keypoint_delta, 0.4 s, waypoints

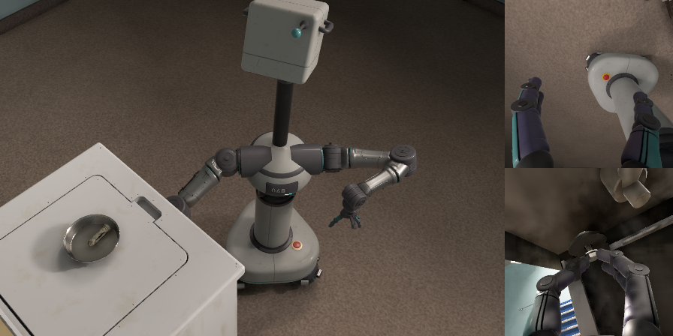R -75 1312 633, 44 -75 -49, -45 29 -84, 8, tips 0 -5 95, 8 12 95, -8 17 97. L 354 1482 921, 0 100 0, -100 0 -7, 83, tips 0 50 96, 8 -49 97, -8 -49 97. Camera 2161, 2 79 62, 100 -2 0

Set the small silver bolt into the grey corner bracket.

R501502500496503493503498507t500505498i500492497m500500500 L500500500
